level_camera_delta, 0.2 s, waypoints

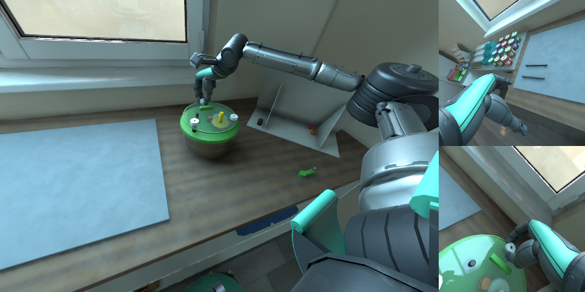R -26 294 536, -3 100 2, -58 -3 82, 16, tips 13 31 124, 24 61 124, 6 64 125, -10 42 56, -22 41 51. L -524 238 -79, 0 100 0, 90 0 -43, 96, tips 15 12 123, 21 -106 124, 4 -106 125, -13 -107 122, -28 -104 102. Base. Head -35 35. Camera 450, 8 70 71, 99 -12 0

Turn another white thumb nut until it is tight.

R499500502500555499486t504517495i499493498m499489496r500501499l500500500 L500500500 B500500500
